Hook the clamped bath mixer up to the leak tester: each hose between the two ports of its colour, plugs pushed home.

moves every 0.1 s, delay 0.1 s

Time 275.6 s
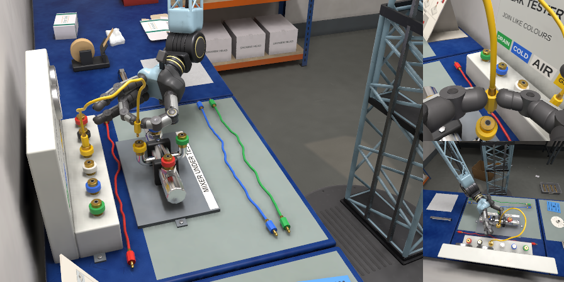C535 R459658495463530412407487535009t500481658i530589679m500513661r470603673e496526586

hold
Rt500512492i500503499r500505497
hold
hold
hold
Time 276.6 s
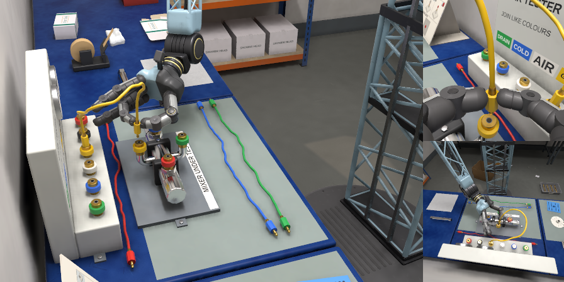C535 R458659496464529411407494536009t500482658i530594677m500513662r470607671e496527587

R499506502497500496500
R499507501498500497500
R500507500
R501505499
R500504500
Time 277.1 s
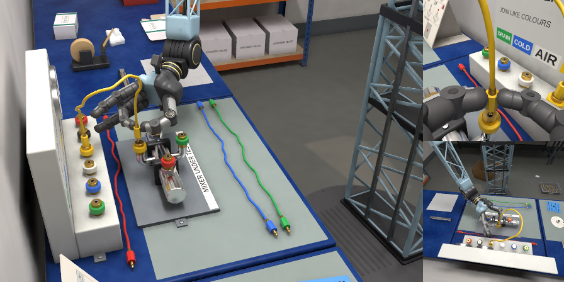C535 R458662496465527410407500536009t500482658i530594677m500514662r470607671e497531588

R500505500
R500505500
R499506500t500514491i500501499m500478486r500501499
R500507500t500516489m500475483
R500507501t500518488m500472481
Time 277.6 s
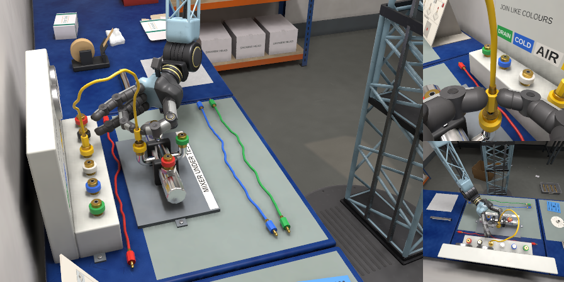C535 R458664496465527410407499536009t500482658i530594677m500513662r470606672e497533587

R501507501500500500500t500520486m500469477
R501507501t500522484m500466474
R501508502t500523483m500465472
R501508502
R501508501
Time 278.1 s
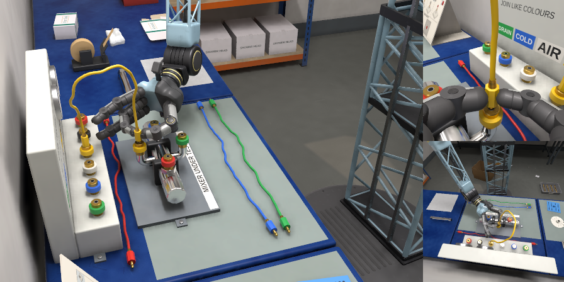C535 R458666496465527410407500536008t500482658i530594676m500513662r470603673e497536587

R501507501
R501507501
R501506501
hold
hold
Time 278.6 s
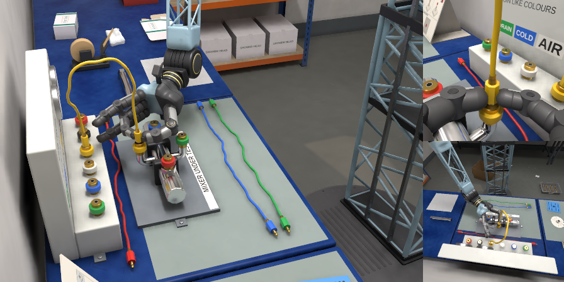C535 R458668496465527410407499536008t500482658i530594676m500513661r470603673e497538587

hold
hold
hold
hold
hold
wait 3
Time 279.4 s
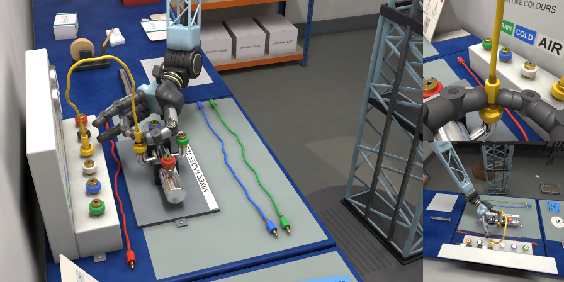C535 R458668497465527410407499536008t500482658i530594676m500513661r470603673e497538587

R500501500
R500500500t500518488m500472481r500504498
Rt500507496m500489495r500501499
Rt500499500m500499500r500499500
Rm500501500r500499501
Rt500499500r500496502
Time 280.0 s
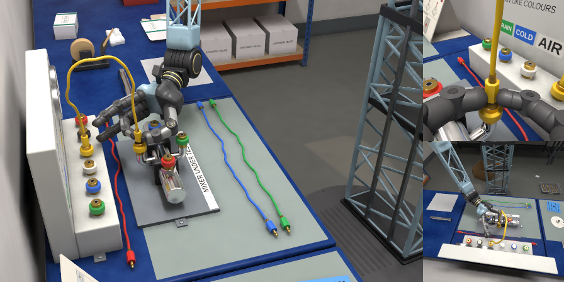C535 R458668497465527410407499536009t500481658i530594676m500513662r470603673e497538587

Rt500499500m500502500
Rt500497500i500504498m500504500r500503498
Rt500493500i500513494m500509499r500512493
Ri500517491r500516489
Rt500497500i500516490m500504499r500515489
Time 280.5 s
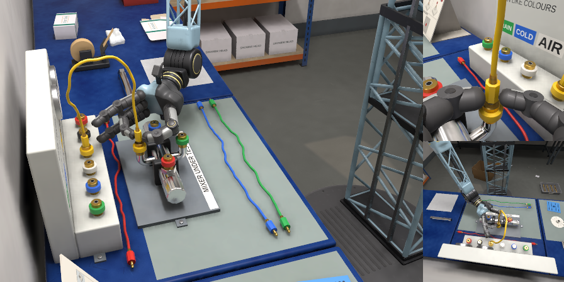C535 R458668497465527410407500536017t500478658i530600674m500518661r470606672e497538587

Rt500501500i500513491r500510492
Ri500512490r500509493
R500499499i500509492r500507493
R499494495
R498489492r500504497
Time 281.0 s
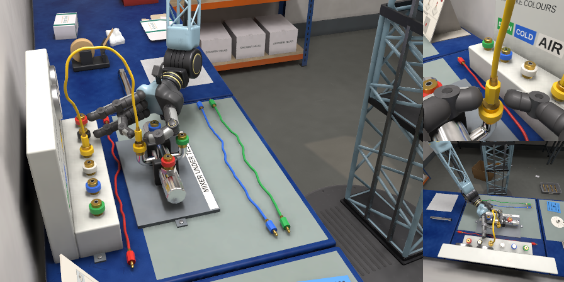C535 R458668496465527410407500536023t500476658i530619662m500522660r470621660e497538587

R499492494i500505496
hold
hold
Rt500502500i500504497m500498500
Rt500505500m500495500
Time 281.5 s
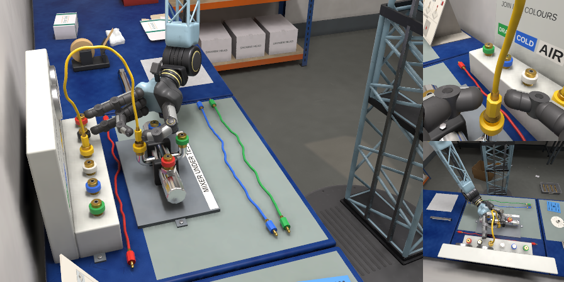C535 R458666494465527410407500536023t500476658i530622659m500522660r470625657e496536586

Rm500495500
Rt500504500m500495500
Rt500504500m500494500
R500499500t500502498i500499501m500493497r500499501
Rt500511492i500494505m500480487r500495505
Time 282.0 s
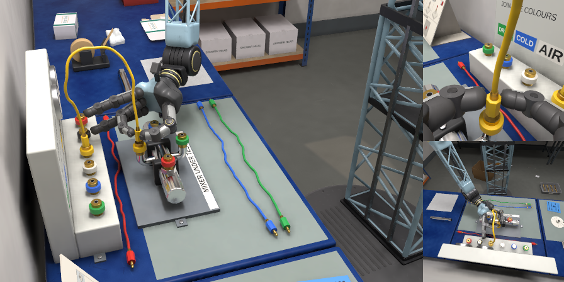C535 R458665494465527410407500536013t500481659i530624657m500517661r470625657e496536586

Rt500518487i500493506m500470477r500493506
Rt500520486i500492506m500468475r500492507
R500498501t500521487i500492506m500467476r500491507
R500496501t500520488i500492506m500468477r500493505
R500494501i500492505m500468478r500494504
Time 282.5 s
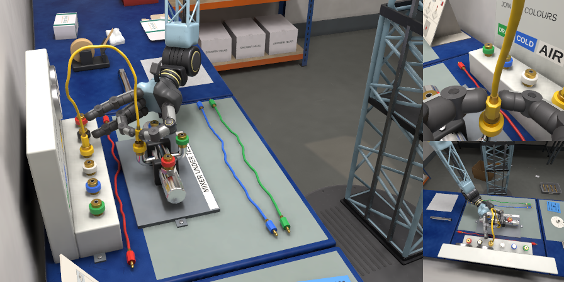C535 R458665494465527410407500536008t500483656i530614665m500514658r470613666e496536586

R500492501i500492505r500496503
R501492501i500492505r500495503
R501494501t500519489i500492505m500469479
R500494500t500516492i500492504m500473484r500496502
R500493500t500512494i500491504m500478488r500493504
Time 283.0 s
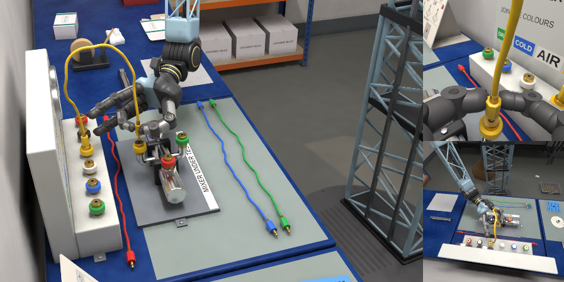C535 R458662494465527410407500536008t500483656i530602673m500514658r470605672e496533586

R500494500t500509496i500491504m500482491r500492504
R500496500t500508496i500493503m500484492r500495503
Rt500509496i500497501
hold
Ri500502499r500501499
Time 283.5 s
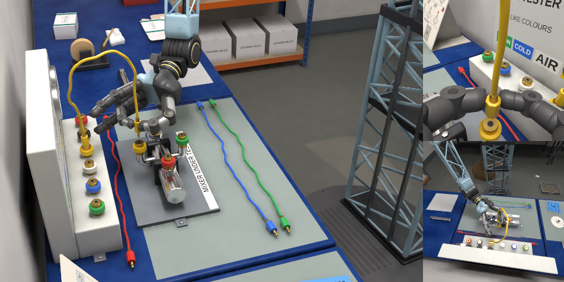C535 R458660494465527410407499536009t500482657i530591677m500514659r470599676e496530586

Rr500502498
hold
Ri500502500r500499500
Rr500496502
R500501499500500501500
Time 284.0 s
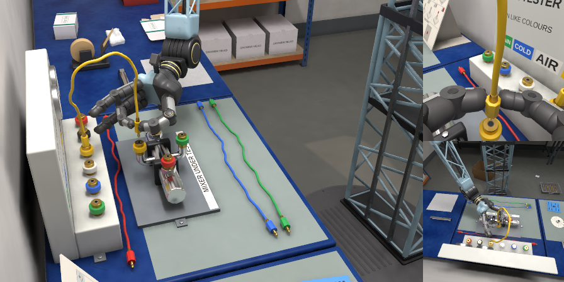C535 R458660494465527410407500536009t500482657i530595677m500514659r470599674e496530586

R500503498500500503500
R500505498499500504500
R500506498499500503500
R500506499500500502500
R500505499
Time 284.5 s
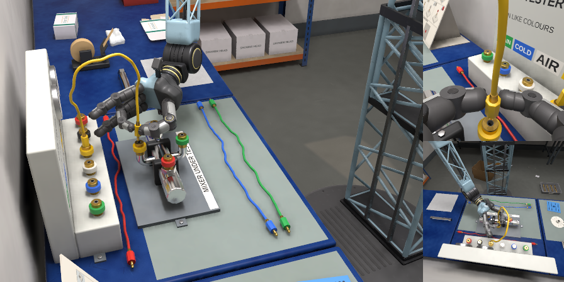C535 R457662493464525410407495536009t500482657i530595677m500514659r470596676e496534586

R500505500
R500505500
R500505501t500511495i500501499m500482490r500499500
R500507500t500513493m500479487
R500509500t500515492i500500499m500476485
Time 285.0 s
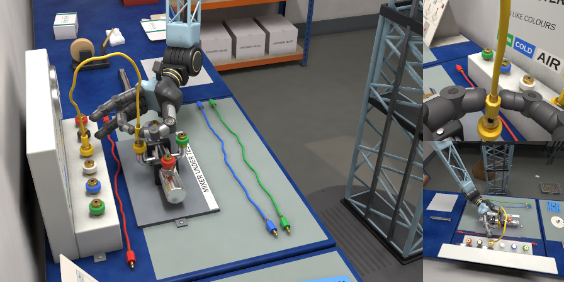C535 R458664493464524410407495536009t500482657i530595677m500514659r470595676e496536586

R500510500t500517490m500473482
R500512501t500519490m500470480
R501513501t500520488m500468477
R501514501t500519489m500468478
R501516500
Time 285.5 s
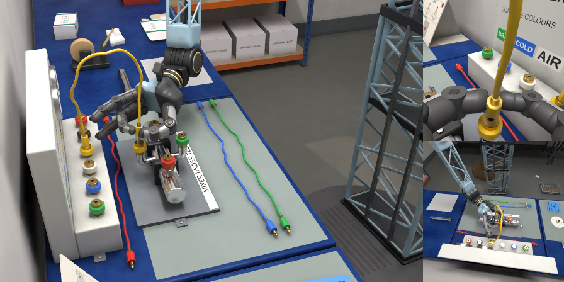C535 R458665494464525410407495536002t500485654i530595676m500511656r470595676e496536586

R500509498t500515493i500499501m500477485r500499500
R501505501m500476485
R500505501t500494505i500530481m500503505r500530481
R499506501t500499502i500529482m500498501r500530482
Rt500509496i500516489m500485491r500517489
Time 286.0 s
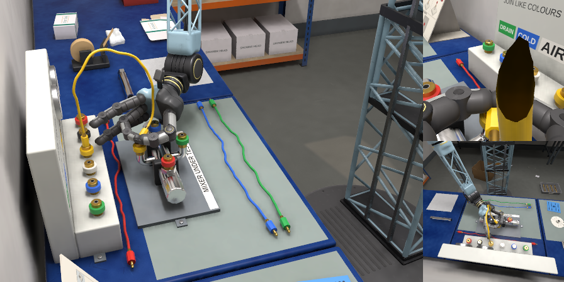C535 R458669493464525410407495536000t500487656i530611668m500506658r470611668e497541585

Rt500519488i500497502m500473479r500497502
Rt500520487i500492506m500471477r500493506
Rt500520487i500492506m500471477r500496503
Ri500492505r500498501
Ri500492505m500470477r500497502
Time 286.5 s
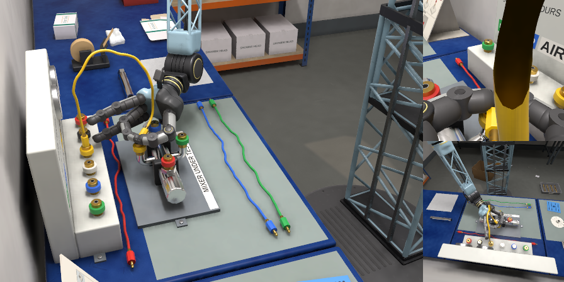C535 R458669493464525410407495536000t500489655i530611667m500505657r470612668e496541585

Ri500492505r500495503
Ri500492505r500494503
Ri500492504r500495503
R500501500r500495503
R500498500i500496502r500494503
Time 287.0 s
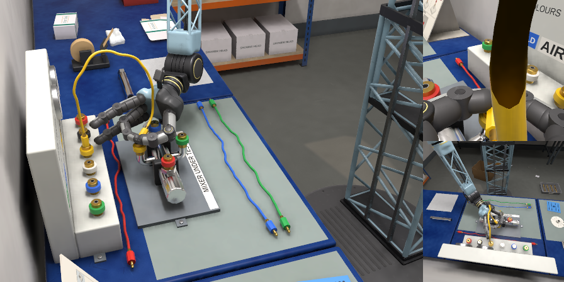C535 R458669493464525410407495536000t500489655i530599675m500505657r470604672e496540585

R500496500i500497501r500496502
R500494500i500497501r500497501
R500494500r500497501
R500495500t500519488i500501500m500471477r500498501
Rt500510493i500509496m500482486r500507496
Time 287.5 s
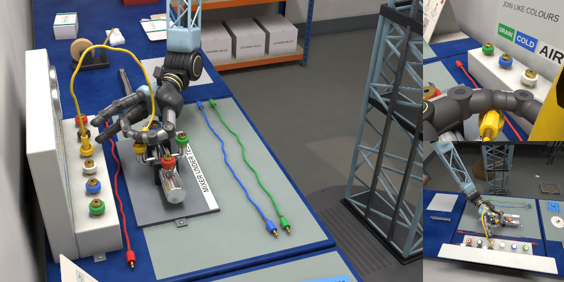C535 R458667493464525410407495536000t500489655i530595676m500505657r470597675e496538585

Rt500495500i500517491m500503498r500517490
Rt500485504i500522486m500517502r500521486
Rt500486504i500520486m500518503r500516489
Rt500490502i500514489r500512490
Rr500507494
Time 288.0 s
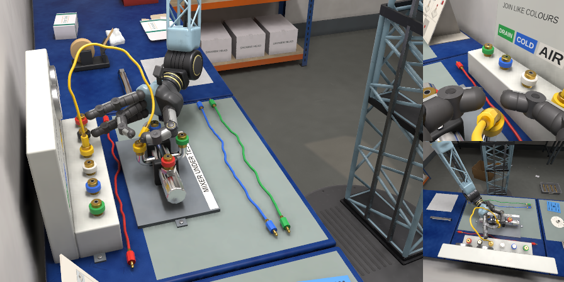C535 R458667493464525410407495536020t500477659i530620661m500520659r470619662e496538585

hold
Ri500502498
Rt500499500
hold
hold
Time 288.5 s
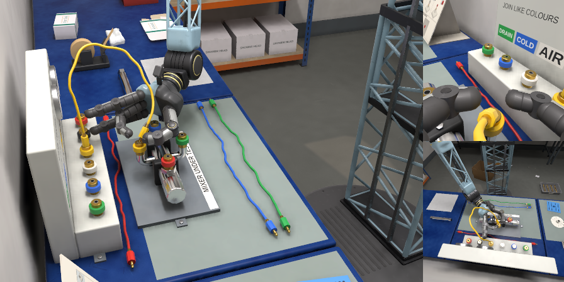C535 R458667493464525410407495536026t500474658i530623659m500524660r470624657e496538585

Ri500503497
hold
Rt500499500m500501500
R501500502500502501500
R503500505501504501500
R504501507501506501500e502502511
R504500507501507502500e503502514
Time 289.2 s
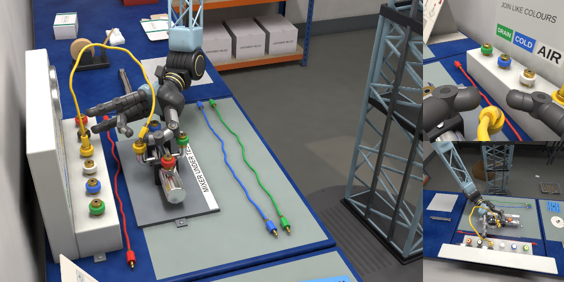C535 R458667494461525411408494538027t500474658i530622659m500524660r470624657e497538587

R505500507501507502500
R504500507502507502500
R504501506502506501500
R503501505501505501500
R502500503
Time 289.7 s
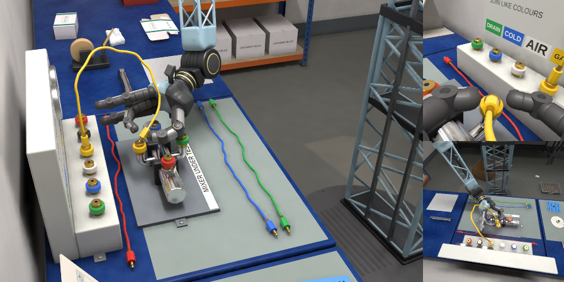C535 R460667498450526417413490549028t500474658i530622659m500525660r470624657e498539592

R501500501500501500500
hold
hold
hold
R501501500503503499500t500502500i500502498m500498500
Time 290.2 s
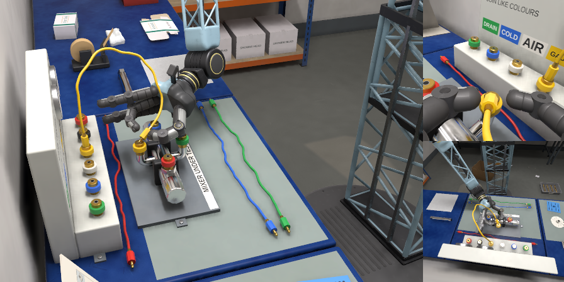C535 R461667499448526419415490551028t500474658i530622659m500525660r470624657e498539593

R502502500506505499500t500503499m500496498r500500501
R503502499507505499500t500509496i500499500m500486494r500496504
R503502499505505499500t500502500i500503497m500498500r500501500
R501501500503503499500t500502501m500498502r500501499
Rt500501500i500505495m500497500r500501499
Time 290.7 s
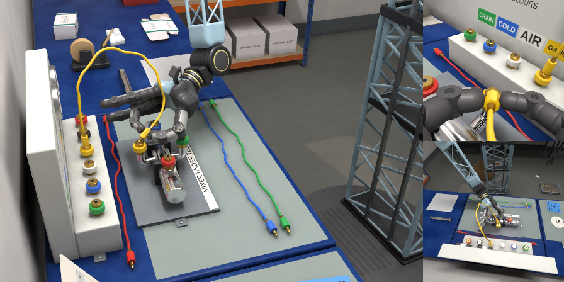C535 R461668499443533425418486556014t500479656i530619662m500516657r470623658e497536591

Rt500509495i500501499m500483491r500497503
Rt500518490i500497502m500472482r500495505
Rt500519489i500495504m500472481r500492507
Rt500519490i500495504m500470480r500491507
R500498500501500499500t500520489i500496502m500469479r500492506
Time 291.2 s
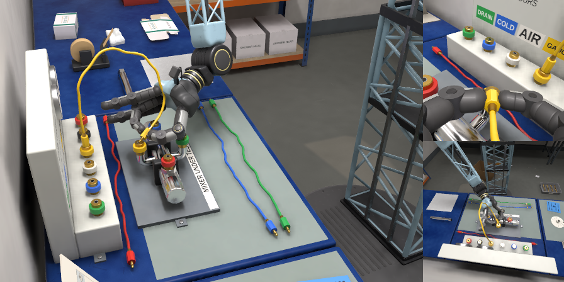C535 R461668499442534426419486557011t500481656i530613666m500515658r470618663e497536591

R500497500502500498500i500497502m500468478r500494504
R500495499504501496500i500497502m500468477
R500494498507501494500i500494504r500497502
R499494498510501491500t500520487i500496502m500467474r500495503
R498494498513501489500
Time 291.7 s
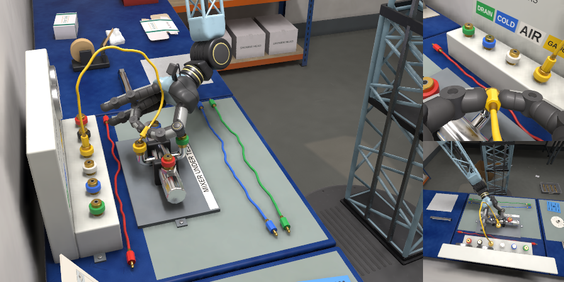C535 R461667499444541428419487557010t500482657i530607671m500515659r470608670e497529588

R499494497515501487500i500498501
R498494497516501486500i500496502r500497501
R498494496516501486500
R497495496516501486500i500496502r500497502
R497495496517501486500i500496502r500495502
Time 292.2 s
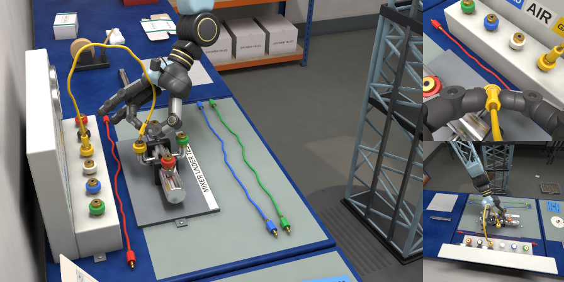C535 R461664498455569443417492556010t500482657i530601674m500515659r470602673e497506573

R496496496517501486500
R496496496517502486500
R496497496516502486500i500498501r500497501
R497497495516501486500
R497498496515501487500
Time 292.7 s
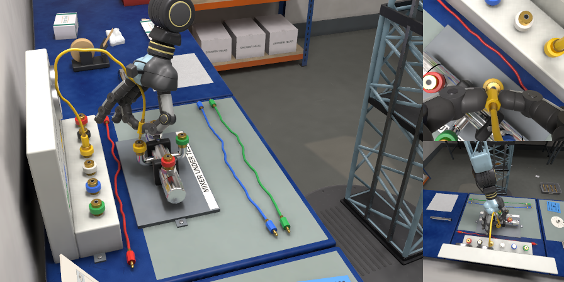C535 R459663497474591467418497557010t500482657i530598675m500515659r470596675e501491550

R496498497513501489500
R497499497510501492500
R498499498507500494500
R499500499505500496500
hold
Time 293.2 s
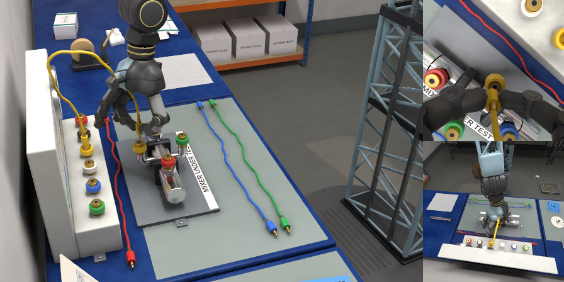C535 R458662496492599487418501558010t500482657i530597676m500515659r470595676e504489535

hold
R499500500501500500500
hold
hold
hold
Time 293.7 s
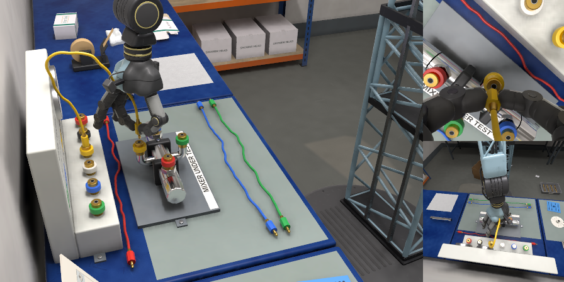C535 R458662496493599489418500558010t500482657i530597676m500515659r470595676e505489533

R500501500501500500500
R499502500502500500500
R499504500503500501500
R500504501504500501500
R500504501
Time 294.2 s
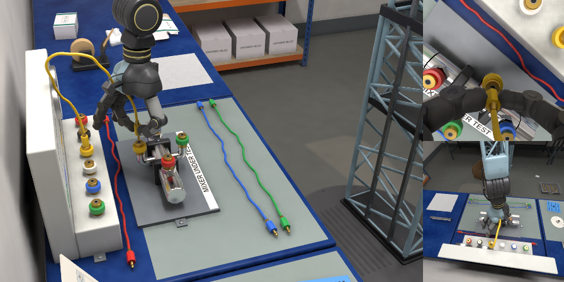C535 R458663496492599491418498558010t500482657i530597676m500515659r470595676e505490530

R500504500
R500505501
R500505500t500520488i500499500m500466473
R500504500
R500504500
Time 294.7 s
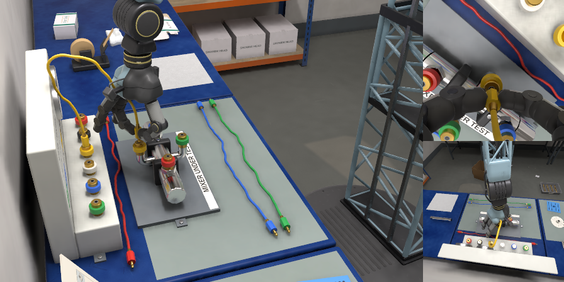C535 R458665496492599494419497558010t500482657i530596676m500515659r470595676e506492527

R500505500i500499500
R500507500
R501508500
R501509501
R501508501
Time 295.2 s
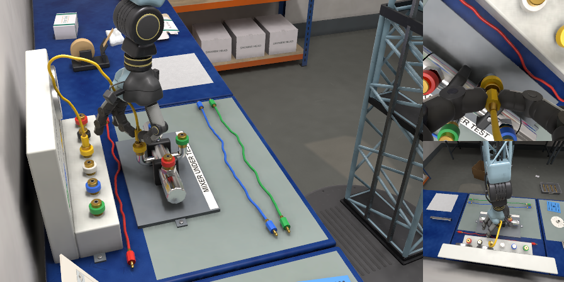C535 R458667496491599494418497558010t500482656i530594676m500515659r470595676e505494526

R502509501
R502511501
R502513501t500520488m500467476
R502513501
R502512501
